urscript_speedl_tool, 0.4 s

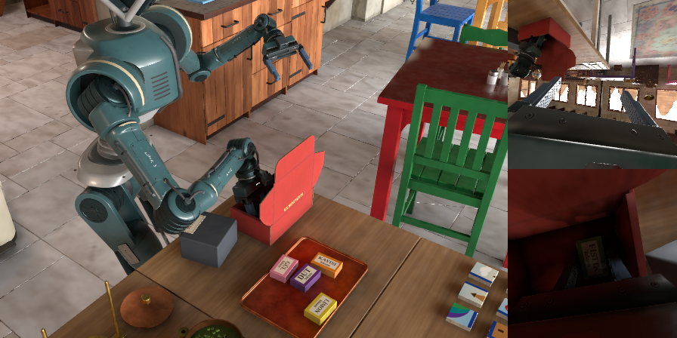R 22 914 1123, 27 94 -20, -60 0 -80, 51. L 127 657 1553, 43 47 -77, 90 -13 42, 110. Base. Camera 942, 0 56 83, 100 0 0

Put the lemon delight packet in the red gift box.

speedl(in_tool([0.048, 0.047, -0.167, 0.00, 0.00, 0.00]), a=5) # right
rq_move(136) # right
speedl(in_tool([0.000, 0.000, 0.000, 0.00, 0.00, 0.00]), a=5) # left
rq_move(0) # left
set_base([0.000, 0.000, 0.000])
